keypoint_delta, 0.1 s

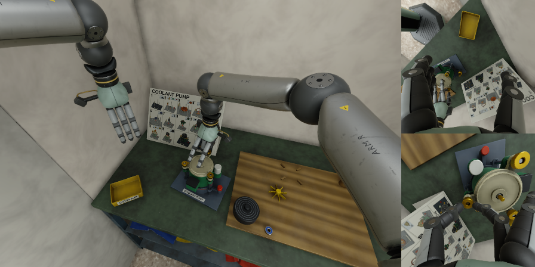R 35 584 489, -1 100 0, -59 -1 -81, 16, tips 0 -18 145, 23 103 129, 0 16 147, -23 102 129. L -255 395 444, 0 100 -1, -51 0 86, 126, tips 0 76 145, 23 -74 147, 0 -74 147, -23 -74 147. Base. Head -1 45. Camera 1620, 0 71 70, 100 0 0

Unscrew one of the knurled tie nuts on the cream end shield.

R500500500507500484493500514t500500500i500499500m500500500r500499500 L500500500 B500500500
